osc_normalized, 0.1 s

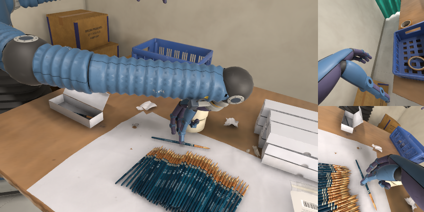R 758 -731 31, -20 -8 -98, -19 98 -4, 18, tips 20 26 145, 23 71 142, 6 47 140, -8 24 72. L 804 -3 319, 0 0 -100, -100 0 0, 116, tips 15 27 139, 23 -111 142, 6 -111 142, -10 -112 137. Camera 542 -1211 456, 24 82 -53, 97 -23 7

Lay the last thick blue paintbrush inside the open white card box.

[-0.005, -0.003, -0.003, 0.002, 0.001, 0.015, 0.68, 0.000, 0.000, 0.000, 0.000, 0.000, 0.000, -0.003, 0.003, 0.009, 0.000, 0.000, 0.000, 0.000, 0.000, 0.000, 0.000, 0.000, 0.000, -1.00, 0.000, 0.000, 0.000, 0.000, 0.000, 0.000, 0.000, 0.000, 0.000, 0.000, 0.000, 0.000]
